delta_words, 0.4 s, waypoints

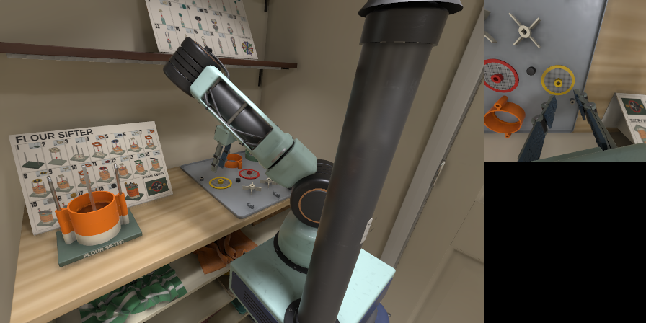R -77 401 863, -24 96 13, -50 -1 -87, 43. Base. Camera 499, 2 40 92, 100 -6 0

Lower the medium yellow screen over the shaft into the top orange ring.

R right 10 down 32 away 11 tipaway 0 B500500500
